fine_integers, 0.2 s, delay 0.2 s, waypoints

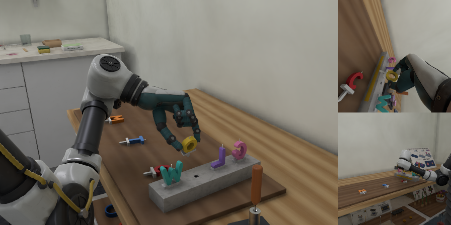R 362 -466 104, -47 -50 -73, 58 -80 17, 19, tips 15 21 124, 15 66 125, 7 45 64, -10 43 57, -21 41 52. Base. Camera -251 -514 399, 93 13 -35, 13 -99 -3
36234,-46576,10414,25174,7305,-8929,1894,1545,2138,12414,1485,6577,12527,683,4489,6368,-990,4287,5668,-2149,4121,5153,0,0,0

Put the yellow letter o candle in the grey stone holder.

33027,-48243,12276,22470,7985,-14358,352,1607,2958,12253,1582,5795,12329,677,4473,6353,-996,4209,5747,-2152,4121,5194,64,20,9
